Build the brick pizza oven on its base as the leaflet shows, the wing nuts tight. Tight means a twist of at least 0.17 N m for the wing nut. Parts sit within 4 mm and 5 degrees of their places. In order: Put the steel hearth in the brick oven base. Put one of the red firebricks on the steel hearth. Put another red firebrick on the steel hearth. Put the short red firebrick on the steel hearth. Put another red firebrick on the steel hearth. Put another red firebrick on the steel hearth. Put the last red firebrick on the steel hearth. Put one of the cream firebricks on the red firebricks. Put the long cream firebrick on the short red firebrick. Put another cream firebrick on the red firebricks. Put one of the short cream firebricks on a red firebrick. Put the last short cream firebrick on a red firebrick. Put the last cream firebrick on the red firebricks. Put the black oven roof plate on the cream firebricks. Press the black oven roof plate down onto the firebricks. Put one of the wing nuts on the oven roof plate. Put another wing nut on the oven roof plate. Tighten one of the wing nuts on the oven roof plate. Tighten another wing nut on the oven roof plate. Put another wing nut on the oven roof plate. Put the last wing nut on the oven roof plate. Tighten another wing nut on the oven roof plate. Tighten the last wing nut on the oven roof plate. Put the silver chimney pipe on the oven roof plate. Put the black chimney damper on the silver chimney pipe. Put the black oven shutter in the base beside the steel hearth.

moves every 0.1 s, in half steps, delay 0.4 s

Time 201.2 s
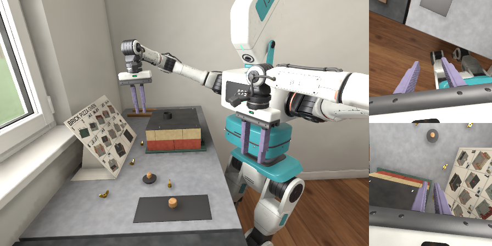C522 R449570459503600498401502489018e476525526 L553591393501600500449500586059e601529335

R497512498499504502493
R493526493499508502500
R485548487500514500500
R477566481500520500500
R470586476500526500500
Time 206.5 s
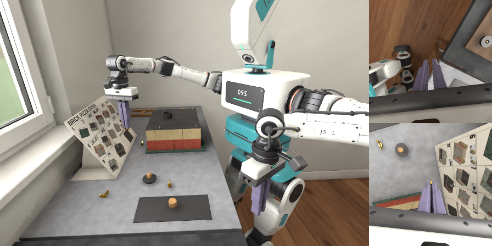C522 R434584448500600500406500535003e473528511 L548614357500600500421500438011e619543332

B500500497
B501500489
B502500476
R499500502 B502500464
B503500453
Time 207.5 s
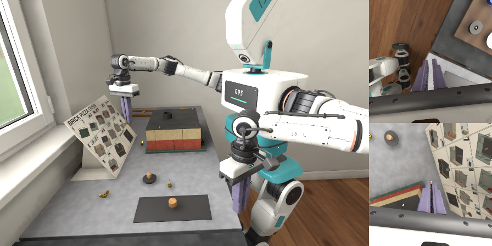C522 R432583467500600500412500547003e478528522 L533614362500600500417500445011e604544329

B505500426
B505500429
B504500434
B504500442
B503500451
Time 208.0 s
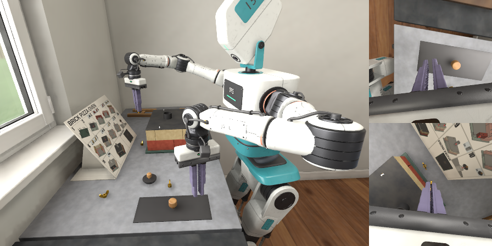C522 R436584510500600500429500570003e494528550 L504615380500600500405501470011e564544329

R500498497 B502500461
B502500472
R500500497 L501500498 B501500485
R497500498500498500500 L500500497500498500500
R500500497
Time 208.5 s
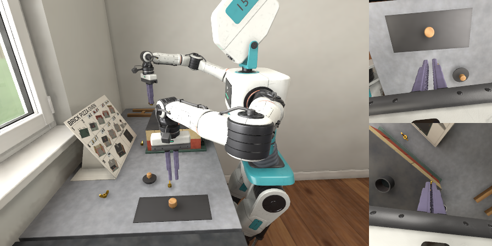C522 R447584542500600500446500584003e515528569 L485614401501600500400501492011e530544338

hold
hold
hold
hold
hold
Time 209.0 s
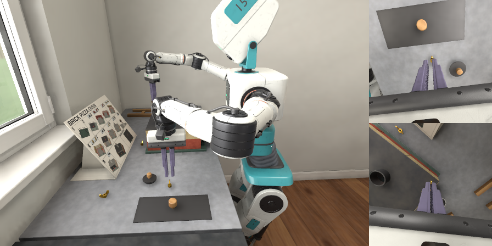C522 R450584546500600500448500586003e520528572 L482614404501600500400501495011e523544341

L498510506500502500500
L495522511
L494536513500504500500
L495544514
L497546508
L500540503
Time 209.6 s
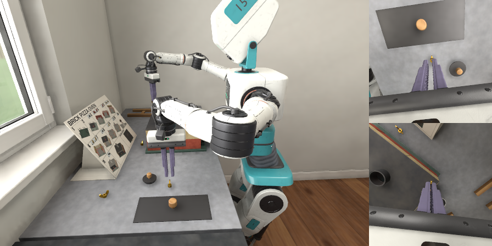C522 R450584546500600500449500586003e520528572 L482615405500600500400500496011e522544341

L502528501
L500516500
hold
hold
L500502500499500502489
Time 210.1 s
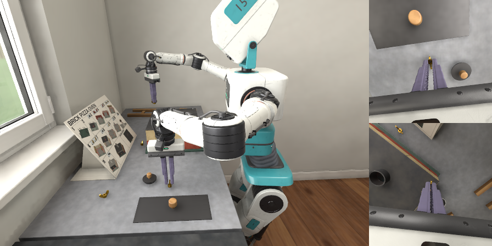C522 R450584547500600500449500586003e520528572 L481626407501600500400501497011e519547343

hold
hold
hold
hold
hold
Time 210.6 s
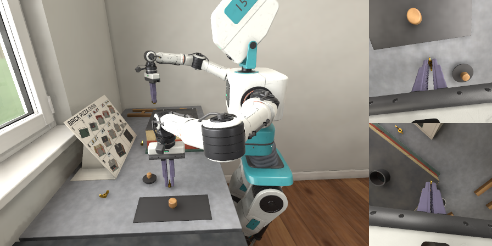C522 R450584547500600500449500586003e520528572 L481628407500600500400500497011e518547344

R502500501500492500500 L498492503501496498500
R504498501500482500500 L498480510501490498500
R509496501500468500500 L493462527500478500500
R512494501500454500500 L489452546499462502500e465472529
R516494502500440500500 L485446566500444500500e453464543
R518496503500432500500 L483444579500432500500e445462557
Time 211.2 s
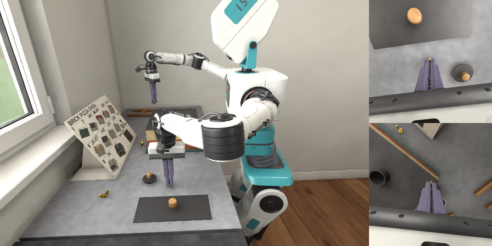C522 R450584547500600500447500585003e520528572 L481628407500600500400500496003e518547344

R518494503498430499500 L482444585500426500500e446460567
R518492503500428497500 L482444588500422500500e449460572
R520494502501428498500 L481446589503422500500e457460575
R519494501500428500500 L481448589502422501500e463458577
R518492503500426500500 L480446587502422501500e470458581
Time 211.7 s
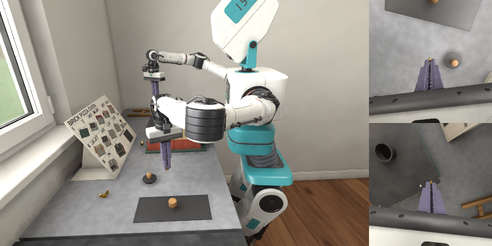C522 R453582547499600500414499551003e522528575 L477615422500600500410500456003e508540353

R519494504500426500500 L482446588500424500500
R519496501500428500500 L482446588502424501500
R518496503500432497500 L482446588502422501500
R516502502500442497500 L480448587502422501500e497460588
R512506501500454500500 L480452584502426501500
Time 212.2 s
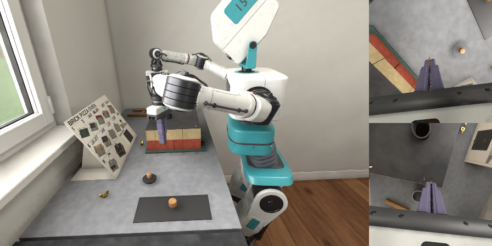C522 R459580548500600500401500483003e525529579 L472599446500600499464499407003e496528375

R507510500500470500500 L484462574502436501500
R503510500500484500500 L487476560502448501500
L491490537502466501500
R500500500500498500500 L493500520502482501500
L497502508
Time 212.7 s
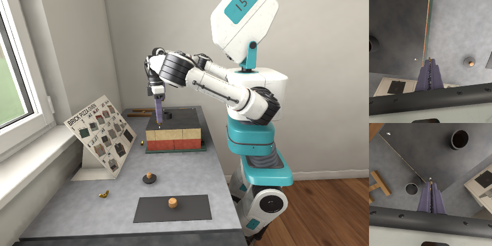C522 R463580548500600500427500431003e528531582 L467585470500600499536499407003e493518400

R500500500 L499500502500498500500
L500500500
hold
hold
hold
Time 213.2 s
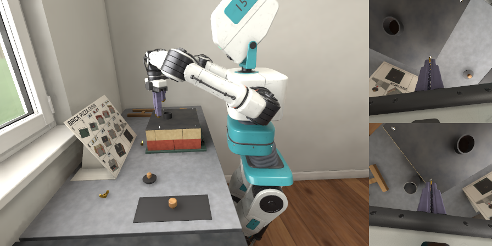C522 R463582548500600500433500426003e528532582 L465582479500600500561500421003e493517410

hold
L501500498
hold
L498500499
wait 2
R500510500500496500500 L500512500
R500524500500494500500 L502524501500498500500
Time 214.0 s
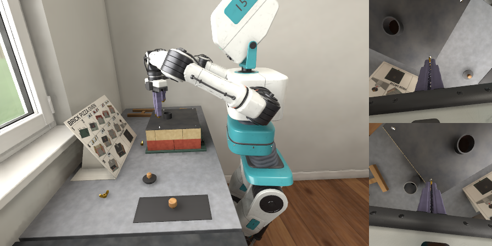C522 R463582548500600500433500426003e528532582 L465582479500600500561500421003e493517410

R500540500500492500500 L500538500500496500500
R500546500500492500500 L500544500500496500500e494510498
R500540500499494502500 L500540500
R500530500 L502530501
R502520501 L500520500
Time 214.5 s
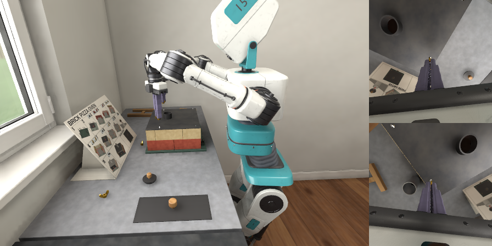C522 R463585548500600500435500424003e528533583 L465586479500600500562500421003e493518410

R500514500 L498512499
R500508500 L500508500
R500504500 L500506500
hold
hold
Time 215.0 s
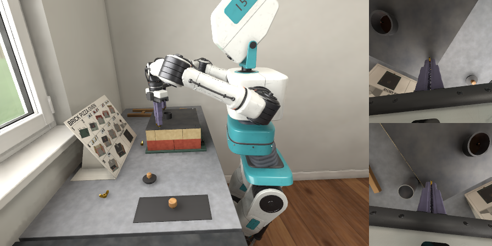C522 R463594548500600500438499422003e529537585 L465594479500600500563500422003e491521409

R500502500502548501500e501490498 L498504499500546500500
R498502499500594500500 L498504499500594500500
R498502499500610500500 L498504499500612500500e492518497
R498502499500612500500 L498504499500614500500
R498502499500612500500 L500504500500614500500
R500502500500610500500 L500504500500614500500e494518498
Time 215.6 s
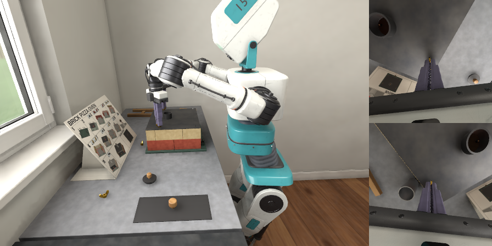C522 R463595548500600500427500432003e529537585 L465595479500600500552500414003e491522409

R500502500500610500500e501490498 L500504500500614500500
R500502500500612500500 L500504500500614500500
R500502500500612500500 L500504500500614500500
R500502500500612500500e501490496 L500504500500616500500e494518498
R500502500500612500500 L500504500500616500500
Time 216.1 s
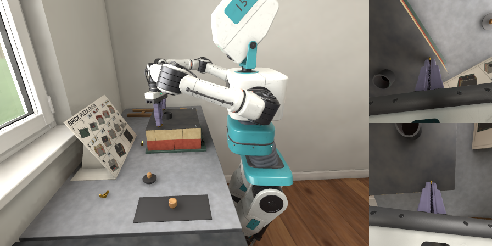C522 R463595548500600500405500530003e529535584 L465595480500600500450500413003e489527408

R500502500498612499500 L500504500500614500500e496512502
R500502500498612499500 L500504500500614500500
R500502500500612500500 L500504500500614500500
R500502500500612500500e502488497 L500504500500614500500e496510502
R500502500500610500500 L500504500500614500500
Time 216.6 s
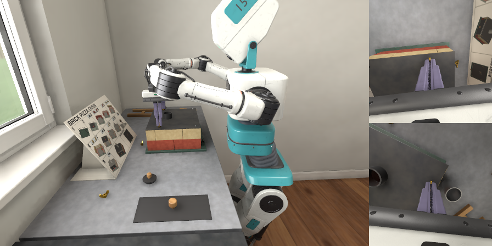C522 R463595548500600500480500598003e529533584 L465595480500600500400500504003e487532408

R500502500500610500500 L500504500500614500500
R500502500498612499500 L500504500500614500500
R500502500498612499500e502486497 L500504500500616500500e499508502
R501502498500612500500 L500504500500616500500
R501502498500612500500 L500504500500614500500
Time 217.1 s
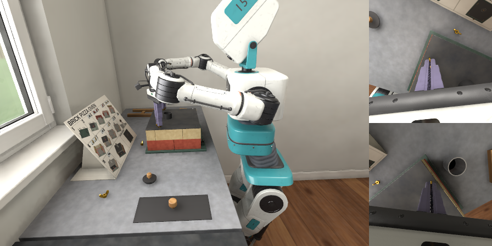C522 R463595549500600500576500565003e530530583 L465595479500600500455500590003e487535408

R501502498498604499540 L500504500500606500540e498508499
R500502500498564499540 L500504500500566500540
R500502500500522500540 L500504500500524500540
R500502500500504500536 L500504500500506500531
hold
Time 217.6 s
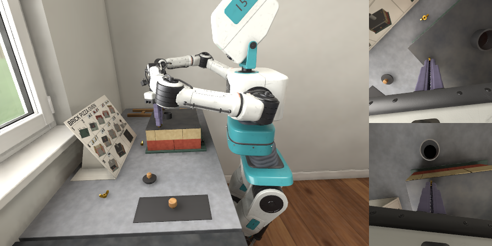C522 R463595549499600500594501465003e531527583 L465595479500600500558500582003e486538408

hold
R500500500500490500500 L500498500500490500500
R498498499500452500500 L500496500500452500500
R498496499500410500500 L499496502500410500500
R500496500500390500500 L499498502500392500500e503488500
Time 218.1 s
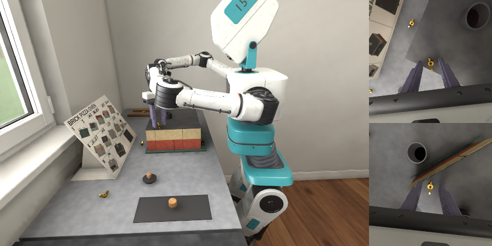C522 R463595549500600500579500439044e531526582 L465596479500600500580500561043e486538408

R500500500500388500500 L500500500500388500500
R500500500500388500500 L500498500500386500500
R500500500500388500500e499506502 L501500498500388500500e504488498
R500500500500388500500 L500500500500388500500
R500500500500388500500 L500500500500388500500
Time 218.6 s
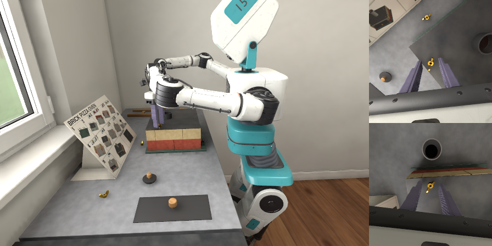C522 R463595548500600500600500492044e530528583 L465595479500600500534500594044e486537408

R500500500500388500500 L500500500500388500500e504486498
R500500500500386500500 L500500500500388500500
R500500500500386500500 L502498501500388500500e504484501
R500502500500388500500 L500500500500386500500
R500500500500388500500e497506500 L500500500500388500500
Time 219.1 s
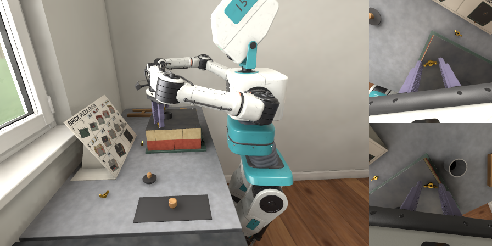C522 R463594548500600500555500584044e529531583 L465595479500600500434500575044e487535408

R498500499498388499500 L500500500500388500500e504486501
R500500500498388499500 L500500500500388500500
R500500500500388500500 L500500500500388500500e506482502
R500500500500388500500 L500500500500388500500
R500500500500388500500e500502500 L500500500500388500500e508480503
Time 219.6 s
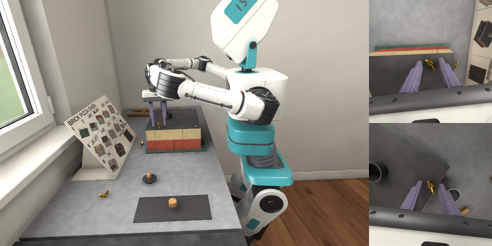C522 R463594548500600500452500588044e529534584 L465595479500600500403500477044e488531408

R500500500500388500500 L500502500500386500500
R500500500500388500500 L500498500500386500500
R500502500500388500500 L500500500500388500500e509480501
R500500500500388500500 L500500500502388501500
R500500500500386500500 L500500500502388501500e510478502
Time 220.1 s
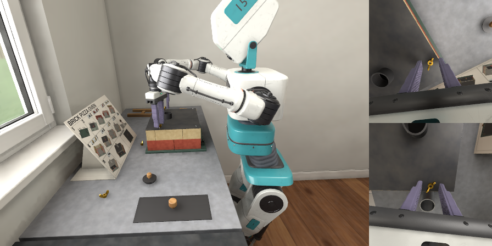C522 R463595548500600500400500500044e529535584 L465595479500600500474500404044e489526409

R500500500500386500500 L500500500500388500500
R500500500500388500500e500500500 L500500500500388500500e511478508
R500500500500396500460 L500500500500396500460
R500500500500436500460 L500498500500436500460
R500500500500478500460 L500500500500478500460
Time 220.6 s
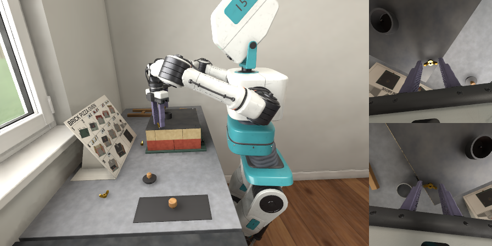C522 R463595548500600500453500412044e528538585 L465595479499600500573500431044e492520410

L500500500502496501464
R500500500500500500474
L500500500500502500500
hold
hold
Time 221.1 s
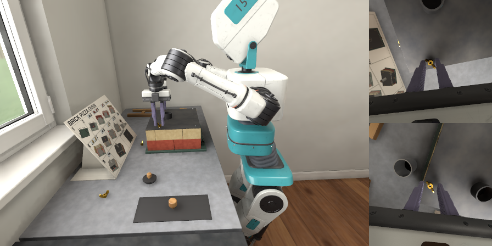C522 R463595548500600500522500403026e528538585 L465595479500600499600500496015e494517411

R498500499500548500500 L500500500500548500500
R498500499500596500500 L500500500500596500500e490516493
R498500499500612500500 L500500500501610498500
R498500499500612500500 L500500500500612500500e491518496
R500500500500612500500 L500500500500612500500
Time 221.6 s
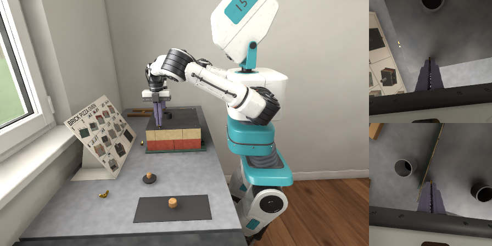C522 R463595548500600500522500403003e528538585 L465595479500600500600500496003e494517411

R500500500500612500500e503490500 L500500500500612500500
R500500500500612500500 L500500500498612499500
R500500500500612500500 L500500500498612499500e493518500
R500502500500614500500 L500500500500612500500
R500502500500614500500 L500500500500614500500
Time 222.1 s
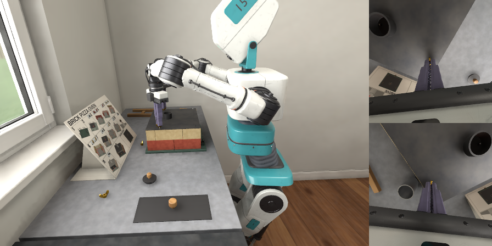C522 R463595548500600500430500428003e528537585 L465595479499600500551500414003e491522409

R500502500500612500500e503490500 L500500500500614500500e496514499
R500502500500612500500 L500500500498612499500
R500502500500612500500 L500500500498612499500
R500502500500612500500 L500500500500612500500e496514499
R500502500500612500500 L500500500500612500500
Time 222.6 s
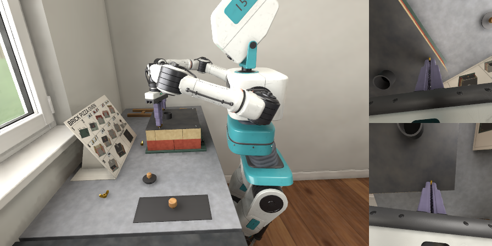C522 R463595548500600500404500528003e529535584 L465595480500600500448500414003e488528408

R500502500500612500500e502488497 L500500500500612500500e496510499
R500502500500614500500 L498500499500612500500
R501502498500614500500 L498500499500614500500
R501502498500612500500 L498500499500614500500e497510500
R501502498500612500500 L498500499500612500500
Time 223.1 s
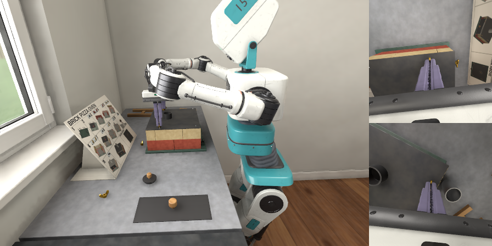C522 R463595548500600500478500598003e529533584 L465595480500600500400500505003e487532408

R501502498500612500500 L498500499500612500500
R501502498501612498500e502486494 L498500499500612500500e497508500
R501502498501612498500 L498500499500612500500
R501502498500612500500 L498500499500612500500
R501502498500612500500 L498500499500612500500e500506497
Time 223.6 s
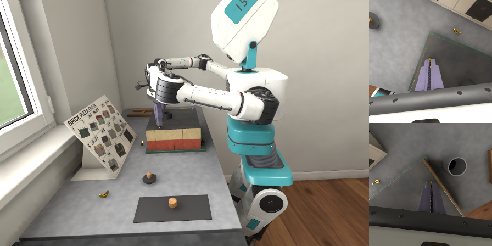C522 R463595549500600500576501566003e530531584 L465595480500600500457500590003e486535408

R501502498500604500540 L500500500500604500540
R500502497500566500540 L500500500500566500540
R498502499498522499540 L500500500500524500540
R498502499498502499540 L500500500500504500540
R498502499500500500540 L500500500500498500535
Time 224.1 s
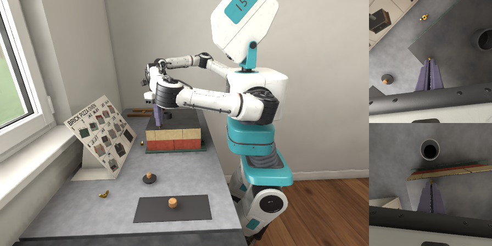C522 R463595549500600500594500465003e530528583 L465595479500600500558500581003e486538408

R500500500500500500524
L500500500
hold
R500500500500492500500 L500500500500492500500
R500500500500452500500e500500500 L500500500500452500500
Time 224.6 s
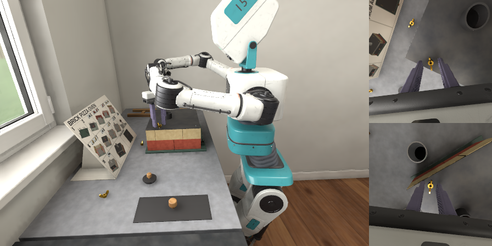C522 R463595548500600500579500439041e530527582 L465595479500600500579500561043e486539408

R500500500500410500500 L500500500500410500500
R500498500500390500500 L500500500500392500500e503486500
R499500502500388500500 L500502500500388500500
R499500502499388502500 L500500500500388500500
R500500500500388500500 L500500500500388500500e503488500
